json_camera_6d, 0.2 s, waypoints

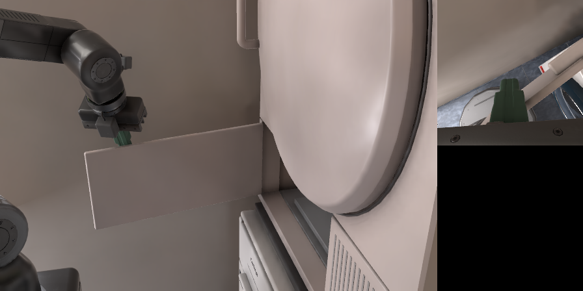R -184 0 1001, 10 63 77, 98 7 -18, 0. Camera 1487, -2 -91 -42
{"arm": {"position": [-0.184, 0.000, 1.001], "rotation": [0.168, -0.775, 0.610, 0.981, 0.069, -0.182], "gripper": 0.000}}

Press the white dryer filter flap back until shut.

{"arm": {"position": [-0.172, 0.018, 0.968], "rotation": [0.303, -0.774, 0.557, 0.937, 0.136, -0.321], "gripper": 0.000}}
